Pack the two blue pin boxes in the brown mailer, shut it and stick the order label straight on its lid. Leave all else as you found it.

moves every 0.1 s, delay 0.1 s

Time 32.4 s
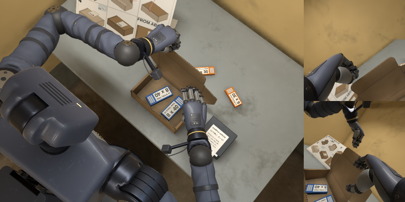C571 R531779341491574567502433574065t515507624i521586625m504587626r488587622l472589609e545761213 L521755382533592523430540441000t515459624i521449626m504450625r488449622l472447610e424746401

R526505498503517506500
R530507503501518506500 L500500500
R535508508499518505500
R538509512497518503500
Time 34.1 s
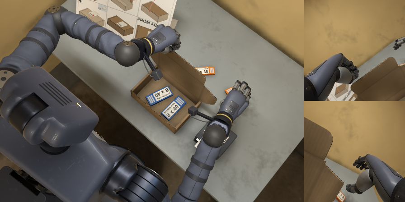C571 R573787353523579557554441560065t515507624i521586625m504587626r488587622l472589609e518793243 L521756382533592523430540441000t515459624i521449626m504450625r488449622l472447610e424746401

L500517498
L499513497e497504499
L497507496
L492506491t501495498i500506498m500503500r500504500l500505500
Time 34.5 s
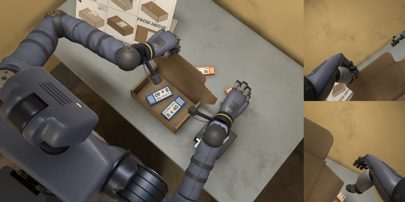C571 R573787353523579557554441560065t515507624i521586625m504587626r488587622l472589609e518793243 L521762381534591524430541442000t515459624i521449626m504450625r488449622l472447610e423749400

L488507487t501494498
L486509484i499506498
L485512484
L486515485499500502500
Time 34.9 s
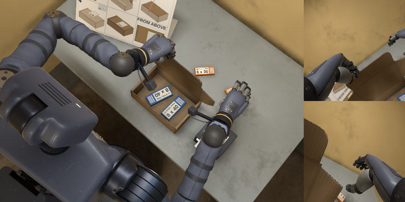C571 R573787352523579557554441560065t515507624i521586625m504587626r488587622l472589609e518793243 L517762376534591524430542442000t515459624i522450625m504451625r488453622l472451610e422750400

L489519488
L493526493e493510497
L497533498e490511496
L500537502e489513495
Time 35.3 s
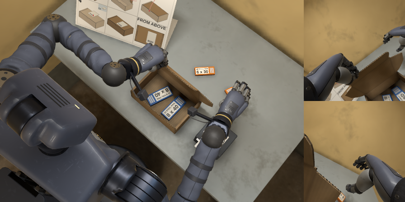C571 R573787352523579557554441560065t515507624i521586625m504587626r488587622l472589609e518793243 L511766370534591524430542442000t514459624i521450625m504452624r488453622l472451610e421754398

L502533503
L503530504
L504528506i500504499m500500499r500496500l500497500
L506524507t501492497l500496500
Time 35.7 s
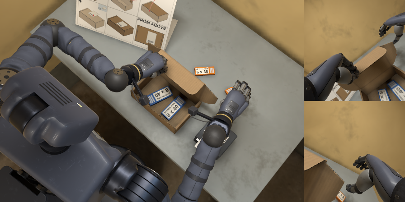C571 R573787353523579557554441560065t515507624i521586625m504587626r488587622l472589609e518793243 L512779371533591524429540442000t514459624i521450625m504453625r488453622l472451610e417759396

L506519508t501491497i499505498
L504512506t502490497i499505498
Lt502489496i499506497m501502499
Lt503488495
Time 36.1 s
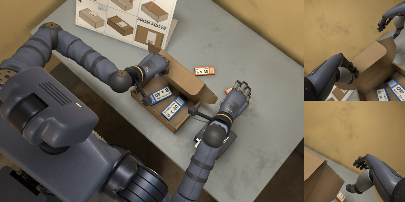C571 R573787353523579557554441560065t515507624i521586625m504587626r488587622l472589609e518793243 L514786373533591523429540442000t514459624i521451625m504451624r488449622l472448610e415761395

Lt503487495i500506497
Lt503485495i499507497
Rt500505500i500496500m500496499r500496500l500498500 L500500501i499504498m500502499l500499500
Rt500506500i500490500m500490499r500490500l500490500 L498494501500500499500t502494498i500496501m499495501r499495501l499493500e499495503
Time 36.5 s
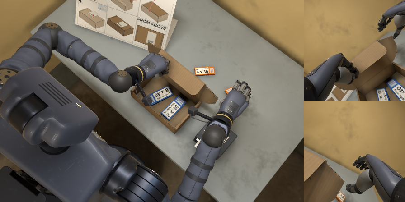C571 R573787353523579557554441560064t515507624i521586625m504587626r488587622l473589609e518793243 L514786373533591524430540442000t514459624i521452625m505451624r488450621l472448610e415761395

Ri500495500m500495500r500495500 L494485502499500498500t501512500i501485502m499482502r499484501l499484501e496492505
Rt500505500i500495500m500495500r500495500l500498499 L489473504499500497500t501524500i501475501m500475503r500475500l499481500e493488508
Rt500504500i500497500m500497500r500497500l500499500 L486463506499500497500t500525501i501476499m500480501l501483500e490484511
Rt500504500l500499500 L486458513500501498500t500515500m501486499l502490499e487478513
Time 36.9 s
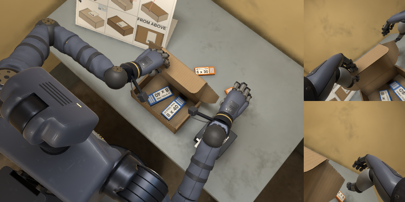C571 R573787353523579557554441560050t515514624i521578625m504579625r488579622l473580609e518793243 L511778374536591523431542441026t515473624i521434627m504432626r487430622l471430610e413758397

L486459522501502500500m500493499r500496500l501494499e481473515
Rt501509499i500495500m500497500 L487466532502504502500t501501500i499499500m500497500l500497499e472470515
Rt500501500i501500500m501500500 L488475541503504503500i499500500
Ri500501500 L489488547503503502500
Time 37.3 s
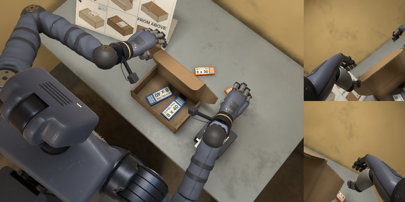C571 R573787353523579557554441560040t515520624i521574625m504575625r488577622l473579609e518793243 L505762385536590523428543445045t515483624i521424625m504423625r488423622l472422609e405748403

Rm500501500 L490500549502503501500
Ri500501500 L492514547501502499500
L494525543501500496500
L497535537501498493500e478514490
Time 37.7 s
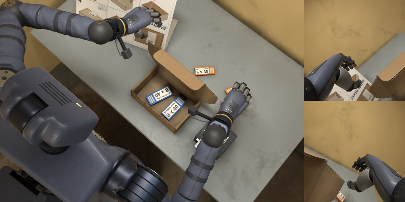C571 R573787353523579557554441560044t515518624i521576625m504576625r488577622l473579609e518793243 L501764405536590524426544448044t515483624i521424625m504423625r487423622l472421609e390742404

L499540530500496490500e485521488
L501542520499494488500
L503539511498493488500
L504529504498495490500
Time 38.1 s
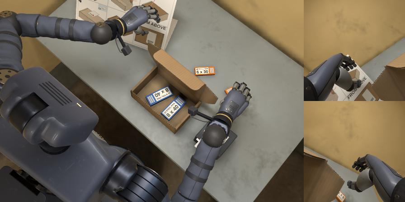C571 R573787353523579557554441560044t515517624i521576626m504576625r488577622l473579609e518794243 L502781417547584526437553444044t515483624i521424625m504423625r487423622l472421609e383750399

L503518500499496493500
L502508499
hold
hold
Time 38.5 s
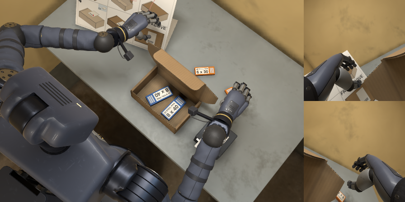C571 R573787353523579557554441560044t515517624i521576626m504576625r488577622l473579609e518793243 L503787417553580527444557440044t515483624i521424625m504423625r487423622l472421609e383760394

hold
R499501501498500501500 L501500499499500500500
R498502503497500502500 L503500497
R494501502 L503500492499500500500
R488501500498500501500 L502500487498500501500
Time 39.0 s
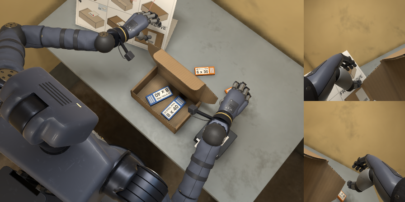C571 R573787353522581555555443561044t515517624i521576626m504576625r488577622l473579609e519794244 L504787416553581527444557439044t515483624i521424625m504423625r487423622l472421609e383760394

R484501496497500502500 L497501484498500502500
R483500492497500503500 L493501483497500503500
R483501491495500505500 L492502482495500505500
R483502493493500506500 L495502482493500506500e502492505
